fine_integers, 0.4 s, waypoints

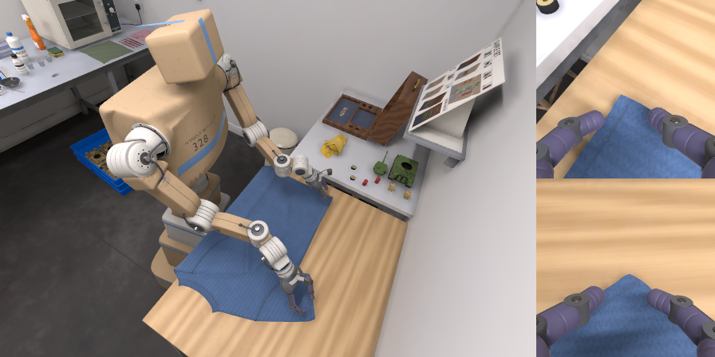R 600 -326 859, 67 -23 -71, -33 -95 0, 35, tips 0 -26 146, 0 25 146. L 582 176 857, 63 26 -73, 38 -93 0, 36, tips 0 27 146, 0 -26 146. Base. Camera 473 -662 1795, -13 65 -75, 94 31 10
59998,-32633,85854,27534,-4616,11432,3487,0,-2606,14587,0,2541,14630,58157,17624,85701,-27473,-5365,-10761,3593,0,2669,14601,0,-2584,14620,0,0,0

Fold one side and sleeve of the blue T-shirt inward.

60751,-32615,84932,27418,-4828,11377,3541,0,-2632,14593,0,2579,14639,58564,17689,84791,-27430,-5569,-10757,3642,0,2691,14543,0,-2622,14629,3,5,6
